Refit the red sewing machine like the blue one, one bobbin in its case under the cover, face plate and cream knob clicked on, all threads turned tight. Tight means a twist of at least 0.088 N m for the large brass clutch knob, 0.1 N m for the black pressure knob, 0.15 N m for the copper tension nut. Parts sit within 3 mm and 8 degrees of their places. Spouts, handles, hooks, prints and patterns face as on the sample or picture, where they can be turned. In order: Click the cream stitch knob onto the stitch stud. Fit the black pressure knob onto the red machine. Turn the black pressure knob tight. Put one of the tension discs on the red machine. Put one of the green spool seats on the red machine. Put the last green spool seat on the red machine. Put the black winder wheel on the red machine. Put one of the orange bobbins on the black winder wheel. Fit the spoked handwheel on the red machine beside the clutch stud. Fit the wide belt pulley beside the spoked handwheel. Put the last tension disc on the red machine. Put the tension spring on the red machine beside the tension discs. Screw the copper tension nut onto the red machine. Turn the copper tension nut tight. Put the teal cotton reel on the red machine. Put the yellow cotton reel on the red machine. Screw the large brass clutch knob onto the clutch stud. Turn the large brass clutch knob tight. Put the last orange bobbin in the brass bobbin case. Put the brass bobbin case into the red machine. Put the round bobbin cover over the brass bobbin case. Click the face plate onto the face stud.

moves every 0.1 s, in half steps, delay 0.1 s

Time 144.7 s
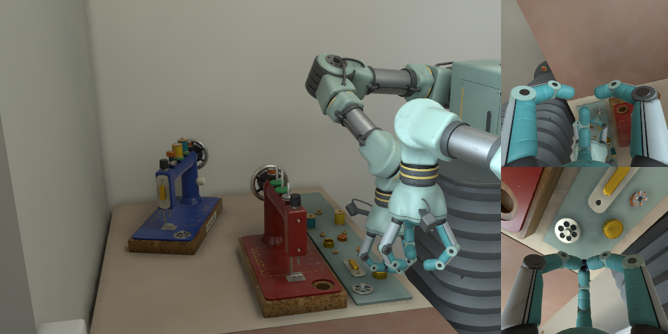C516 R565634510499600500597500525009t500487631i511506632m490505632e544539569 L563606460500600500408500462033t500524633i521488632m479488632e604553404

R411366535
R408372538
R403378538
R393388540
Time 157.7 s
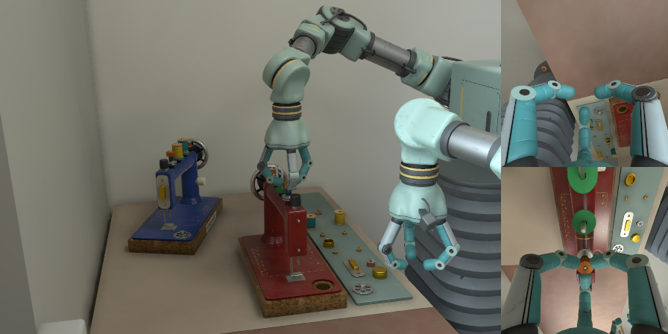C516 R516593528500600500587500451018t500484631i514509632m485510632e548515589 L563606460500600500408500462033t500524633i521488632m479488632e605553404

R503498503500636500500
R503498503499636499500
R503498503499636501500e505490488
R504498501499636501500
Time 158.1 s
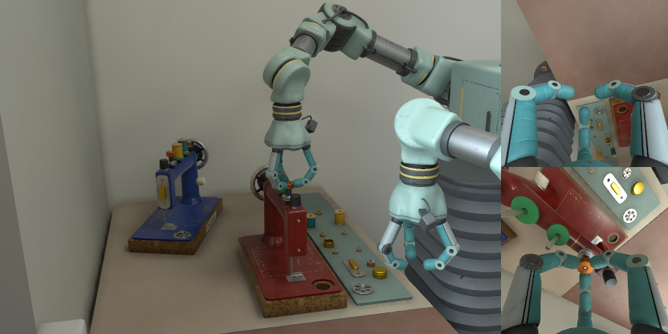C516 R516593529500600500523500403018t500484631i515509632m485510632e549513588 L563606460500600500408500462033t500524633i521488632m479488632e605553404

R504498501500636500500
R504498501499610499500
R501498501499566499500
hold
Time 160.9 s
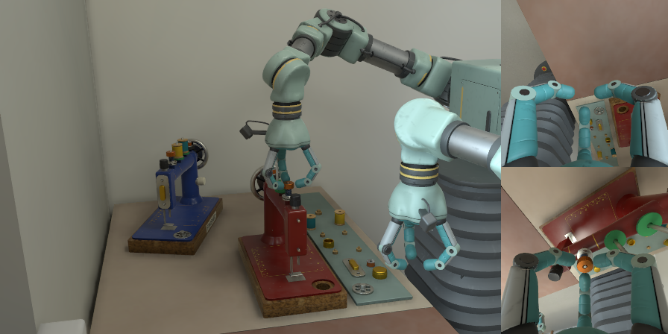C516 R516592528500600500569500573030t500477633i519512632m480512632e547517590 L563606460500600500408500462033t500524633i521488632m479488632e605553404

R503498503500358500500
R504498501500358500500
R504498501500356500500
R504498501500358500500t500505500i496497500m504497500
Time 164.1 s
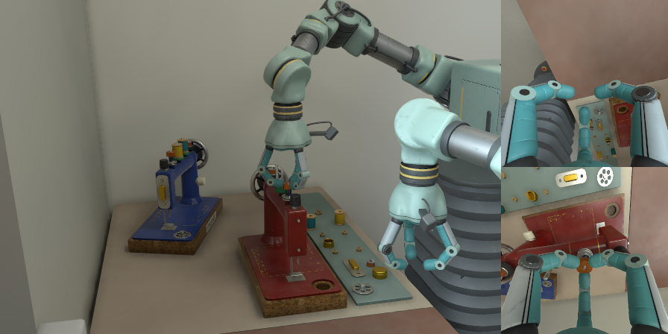C516 R516593528500600500446500416018t500484632i515507633m485509632e550511586 L563606460500600500408500461033t500524633i521488632m479488632e605553404

Rt500508495i486495490m512492491
R502498504499498501500t500499500i499500500m501500500
R502498504499496501500t500498500i501501500m499501500
R502498504500488500500t500497500i502502500m498502500
R502498504500448500500t500496500i503502500m497502500
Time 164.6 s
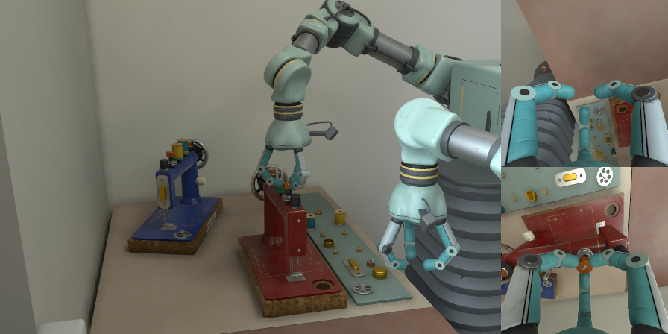C516 R516592528500600500446499416020t500482632i516507633m484509632e550511587 L563606460500600500408500462033t500524633i521488632m479488632e605553404

R500496503500404500500t500496500i503502500m497502500
R502496504500370500500i503502500m498501500
R503496503501360501500
R503498503501358501500m499500500
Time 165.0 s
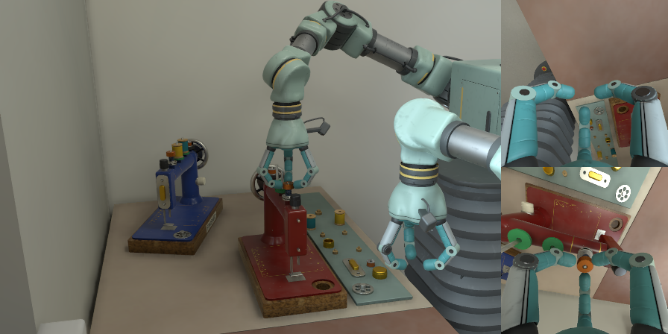C516 R516592529500600500500500400028t500478632i519510633m481511632e550512588 L563606460500600500408500462033t500524633i521488632m479488632e605553404

R497498503500356503500i501501500
R497500503500356500500t500499501
R500498503500358500500
R503498503500358500500
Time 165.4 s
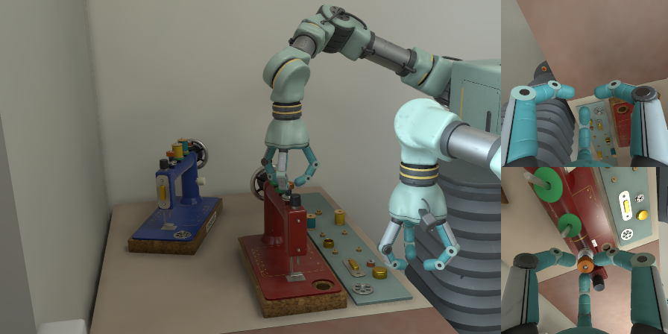C516 R515592528499600500569500428030t500477632i520511633m480511632e548514589 L563606460500600500408500462033t500524633i521488632m479488632e605553404

R504496501500358500500
R504498501500356500500
R503496500500358500500
R501498501500358500500
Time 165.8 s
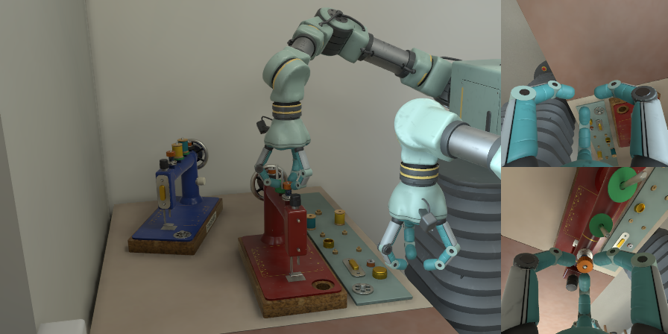C516 R516592528500600500599500517030t500477633i520511633m480511632e548516590 L563606460500600500408500462033t500524633i521488632m479488632e605553404

R501498501500358500500
R503498503501356501500
R502498504501358501500i501500500
R503498503500358500500
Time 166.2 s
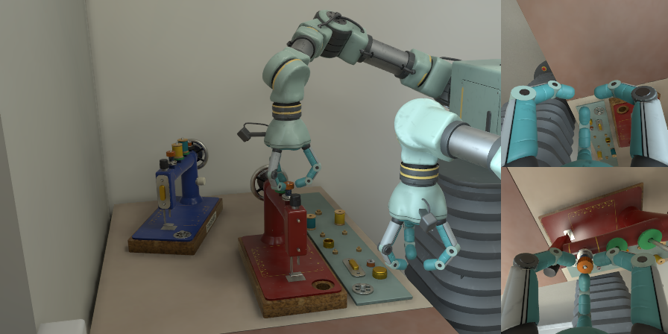C516 R516592528500600500551500586030t500477633i520511633m480511632e547517590 L563606460500600500408500462033t500524633i521488632m479488632e605553404

R503498503500358500500
R504498501500356500500
R504496501500356500500t500504500i496498500m503498500
R504496501500358500500t500505500m504498500
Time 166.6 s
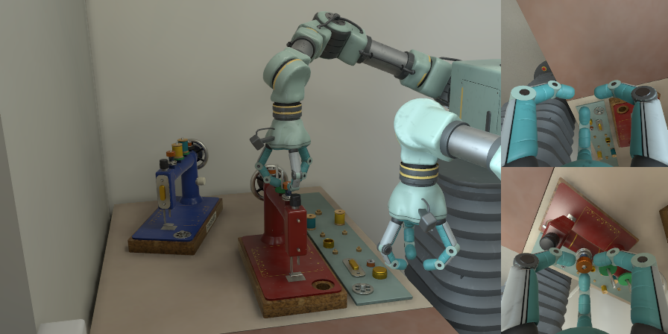C516 R516592528500600500468499595030t500477633i520511633m480511632e547518590 L563606460500600500408500462033t500524633i521488632m479488632e605553404

R503498503500374500500t500505500i496497500m504498500
R503498503500454500500t500504500i496497500m504498500
R503498503499546499500t500503500i496497500m504498500e501498493
R501498501499618499500t500502498i495497497m504498497
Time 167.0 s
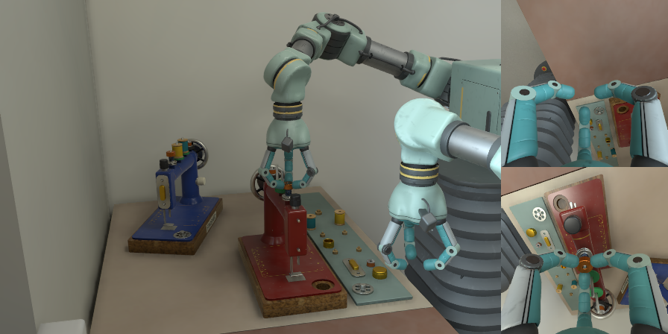C516 R516592528500600500422500562020t500483633i516509633m484509633e546519591 L563606460500600500408500462033t500524633i521488632m479488632e605553404

R501498501500640500500t500508493i486493489m513492490
R501500501500644500500t500514489i479489481m520488482
R503498503500642500500t500515489i477488480m522487481
R502496504499644501500
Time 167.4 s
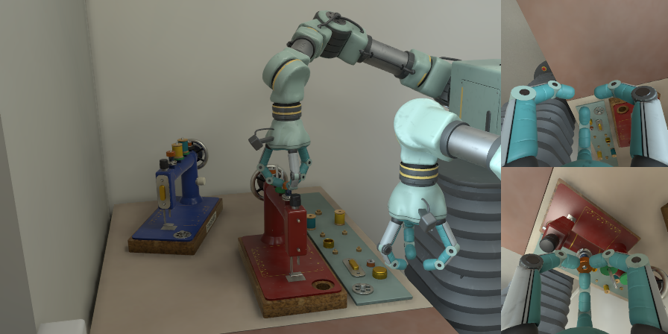C516 R516593528500600500481500598018t500484631i515508632m485509632e547517590 L563606460500600500408500462033t500524633i521488632m479488632e605553404

R502496504500642500500
R503496503500644500500
R503496503500644500500
R503496503500644500500
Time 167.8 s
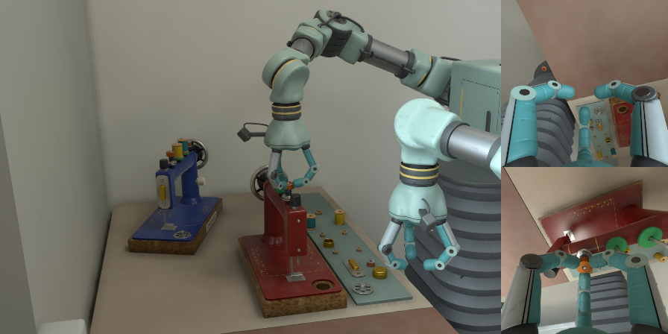C516 R516593528500600500571500570018t500484631i515508632m485509632e547517590 L563606460500600500408500462033t500524633i521488632m479488632e605553404

R503496503500642500500
R503496503500642500500
R503496503500642500500
R503496503500644500500e505492488
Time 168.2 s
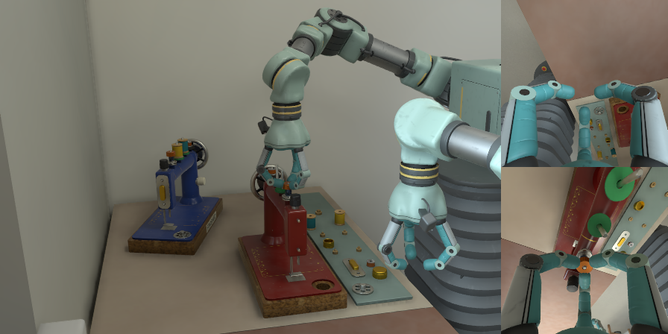C516 R516593528500600500600500491018t500484631i515508632m485509632e548516590 L563606460500600500408500462033t500524633i521488632m479488632e605553404

R503496503500644500500
R503496503500644500500
R503496503500644500500
R503496503500644500500
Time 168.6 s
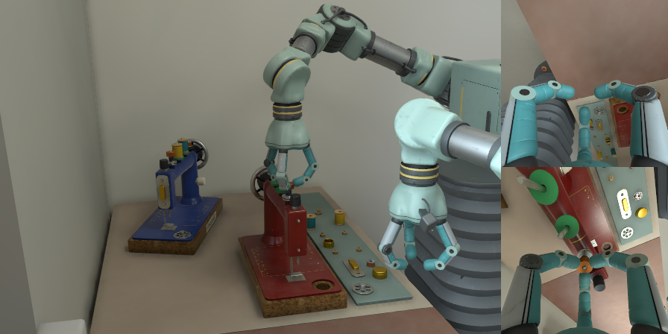C516 R516593529500600500557500418018t500484632i515508632m485509632e549514589 L563606460500600500408500461033t500524633i521488632m479488632e605553404

R503496503500642500500
R501496501500642500500i477489480m521486481
R501496501500636500500
R501496501499596501500
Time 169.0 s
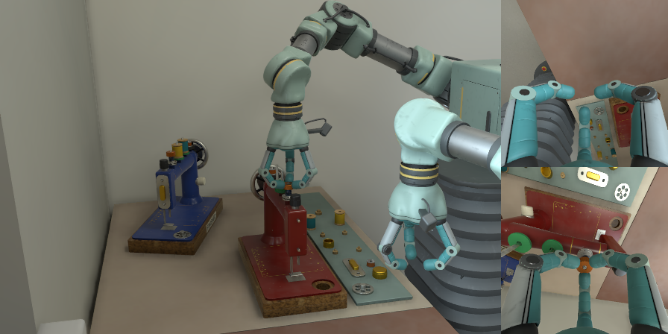C516 R516593528500600500474500403018t500484632i515508632m485509632e550512587 L563606460500600500408500461033t500524633i521488632m479488632e605553404

hold
hold
R502496504500502500500
hold
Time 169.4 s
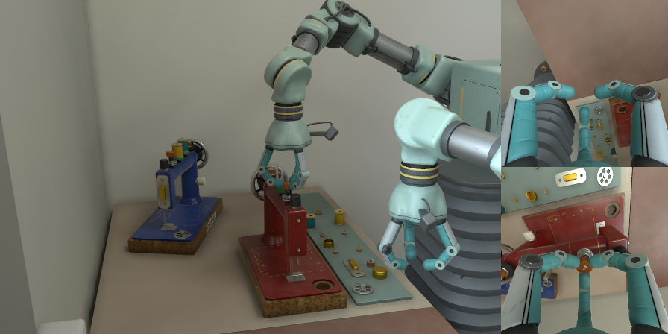C516 R516593528500600500446500416018t500484632i514508632m484509632e550511587 L563606460500600500408500462033t500524633i521488632m479488632e605553404

hold
R502498504500498500500t500511493i482491486m517489486
R502500504t500504498i493497496m507496496
R502500504499496499500t500499500i501500500m499500500
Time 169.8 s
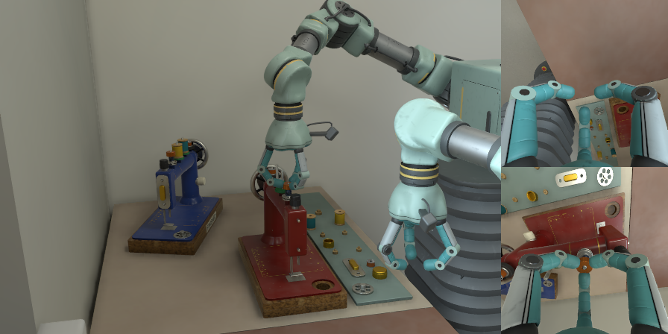C516 R516593528500600500446500416018t500484632i514508632m484509632e550511587 L563606460500600500408500461033t500524633i521488632m479488632e605553404

R502500504499488499500t500498500i502501500m498501500
R502498504500450500500t500496500i503502500m497502500
R502498504500404500500t500496500i503502500m496502500
R500496503500370500500t500496500i503502500m497502500
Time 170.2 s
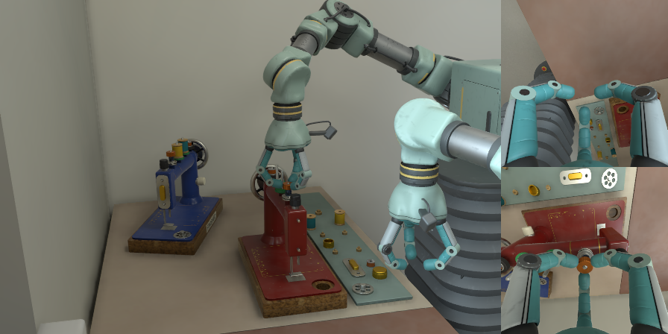C516 R516593528500600500453500412022t500481632i516509633m483510632e550512587 L563606460500600500408500462033t500524633i521488632m479488632e604553404

R501496501500360500500t500498500m499501500
R501496501499358501500t500499500i502501500
R499498504499356501500t500498501
R500500503500356500500
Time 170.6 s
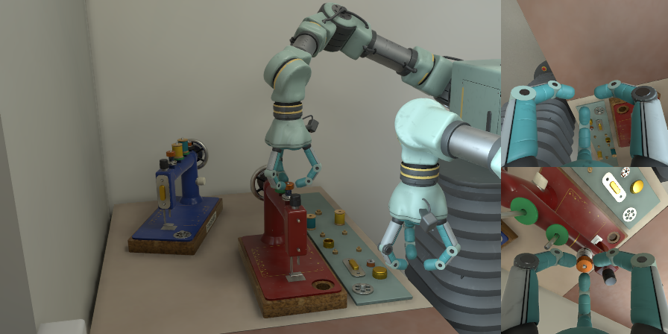C516 R516592528499600500542500409029t500478632i520511633m480511632e549514588 L563606460500600500408500462033t500524633i521488632m479488632e605553404

R500498503500358500500
R501496501500358500500
R504496501500358500500
R504498501500356500500
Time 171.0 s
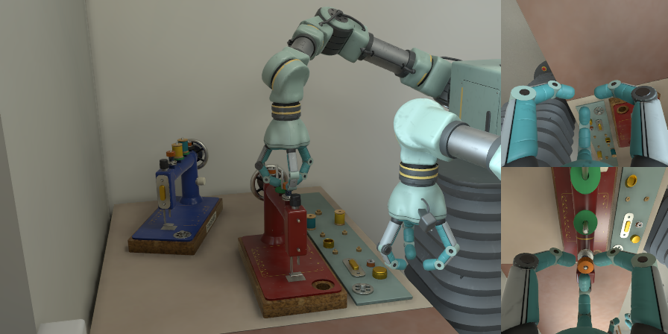C516 R515592528500600500596500473030t500477632i520512633m480511632e548516589 L563606460500600500408500462033t500524633i521488632m479488632e605553404

R504498501500358500500
R501498501500358500500
R501498501499358501500
R501498501499358501500
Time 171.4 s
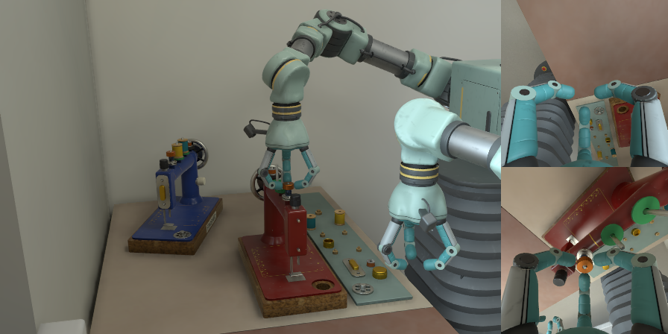C516 R516593528500600500583500556030t500477632i519512632m480511632e547517590 L563606460500600500408500462033t500524633i521488632m479488632e605553404

R502498504500356500500
R503498503500358500500
R503498503500358500500
R504498501499358501500
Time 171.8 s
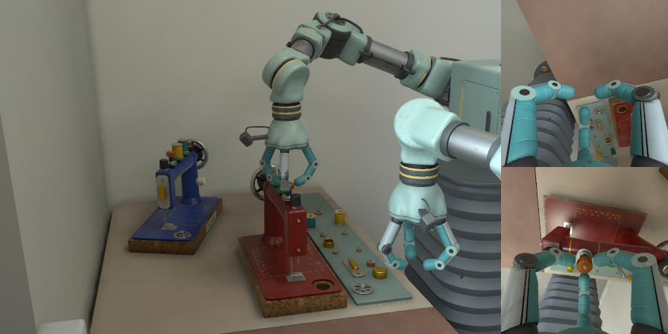C516 R516593528500600500511500599030t500477632i520511632m480511632e547518590 L563606460500600500408500462033t500524633i521488632m479488632e605553404

R504496501500356500500t500504500i497498500m503498500
R504496501500356500500t500505500i496498500m504498500
R503498503500374500500t500505500i496498500
R503498503500454500500t500504500i496498500e500500494
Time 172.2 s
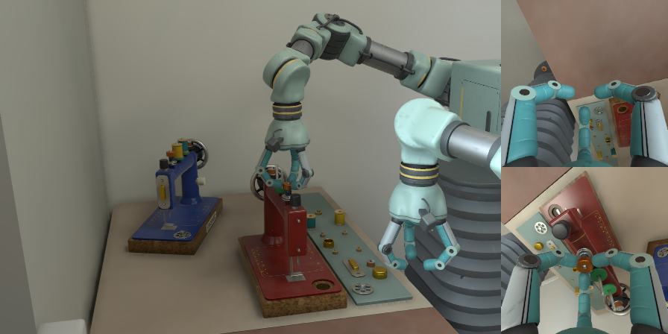C516 R516592528500600500431500572024t500481632i517510633m482510632e546519590 L563606460500600500408500462033t500524633i521488632m479488632e605553404

R502498504500548500500t500503500i496497500m500501500
R501498501500616500500t500501499i496497498m504498498
R501498501499640501500t500508494i487493490m513492491
R501498501499642501500t500514489i480489482m521487483
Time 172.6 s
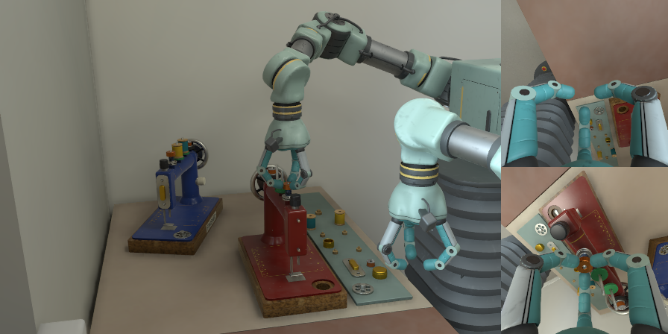C516 R516593528500600500451500587020t500483632i515508633m484510632e546518590 L563606460500600500408500462033t500524633i521488632m479488632e605553404

R503496503500644500500t500515489i478488480m522487481
R503496503500644500500i478489481
R500496503500644500500
R500496503500642500500m521486481e504496493
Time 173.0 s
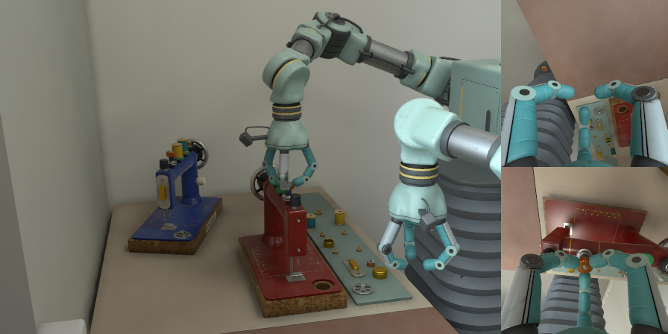C516 R516593528500600500535500594018t500484631i515508632m485509632e547518590 L563606460500600500408500462033t500524633i521488632m479488632e605553404

R502496504500642500500
R503496503500644500500
R503496503500644500500
R503496503500644500500
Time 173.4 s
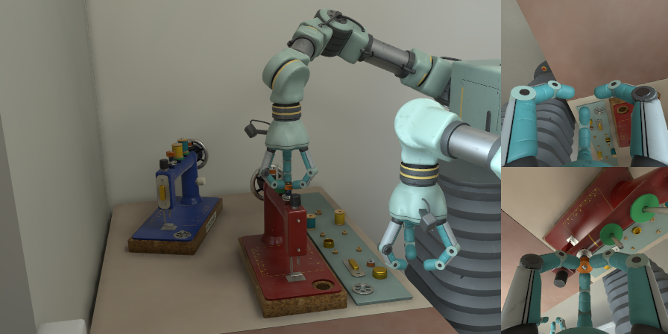C516 R516593528500600500590500544018t500484631i515508632m485509632e547517590 L563606460500600500408500462033t500524633i521488632m479488632e605553404

R503496503500642500500
R503496503500642500500
R503496503500642500500
R503496503500644500500
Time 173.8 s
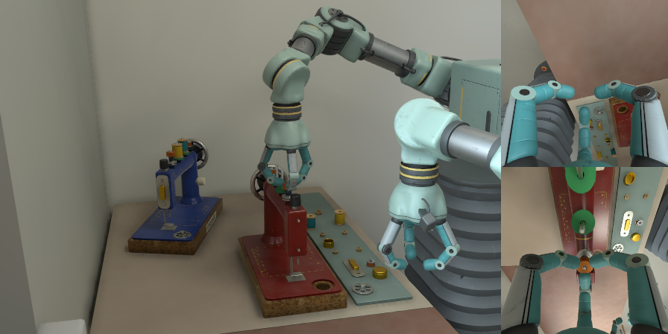C516 R516593528500600500587500450018t500484631i515508632m485509632e548516589 L563606460500600500408500462033t500524633i521488632m479488632e605553404

R503496503500644500500e507490487
R503496503500644500500
R503496503500644500500
R503496503500644500500
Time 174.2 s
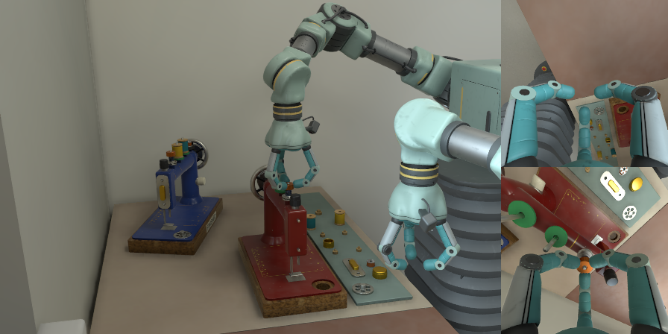C516 R516593528500600500517500402018t500484631i515508632m485509632e549513588 L563606460500600500408500462033t500524633i521488632m479488632e605553404

R503496503500636500500
R503496503500594500500
R503496503500548500500i477490481m521485481
Rt500513491i479491483m519486483
